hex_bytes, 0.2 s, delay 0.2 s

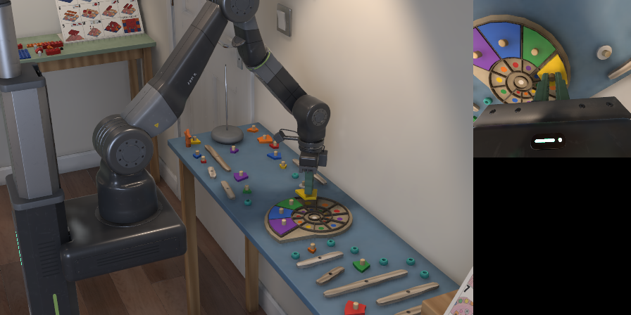R 183 921 1698, -1 100 1, 21 -1 98, 11. Base. Camera 981, -1 44 90, 100 2 0

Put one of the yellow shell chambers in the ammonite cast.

80480282F800800800FF3800800800
